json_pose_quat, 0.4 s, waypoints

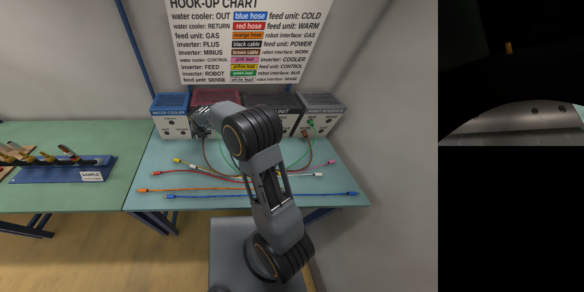R 570 234 82, 40 0 -92, -1 -100 0, 26. Base. Camera 17 164 628, 65 -2 -76, -3 -100 0
{"arm": {"position": [0.570, 0.234, 0.082], "rotation": [0.001, 0.979, -0.007, 0.205], "gripper": 0.026}, "base": [0.000, 0.000, 0.000]}

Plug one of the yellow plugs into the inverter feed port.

{"arm": {"position": [0.532, 0.258, 0.101], "rotation": [-0.024, 0.973, 0.112, 0.199], "gripper": 0.027}}
